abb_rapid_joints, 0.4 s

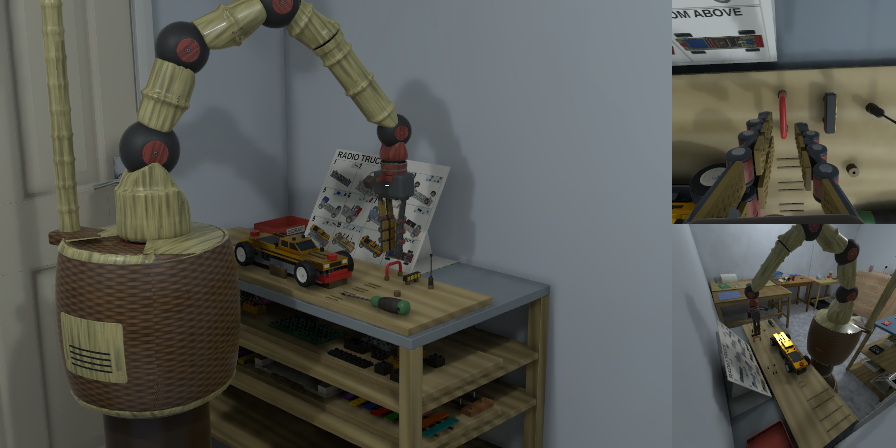R joints 40 21 34 86 -1 39 -21, 477 -371 105, -1 0 -100, -31 -95 0, 22. Torso joints 251. Camera -1469 -1260 697, 85 46 -25, 47 -88 -1
MoveAbsJ [39.6,21.3,34.2,86.2,-0.5,38.5,-20.9], vmax, fine, tool0;
g_MoveTo 21.6;
Set_torso [251.4];

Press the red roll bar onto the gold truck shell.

MoveAbsJ [39.5,23.6,35.3,85.3,-0.9,35.6,-20.0], vmax, fine, tool0;
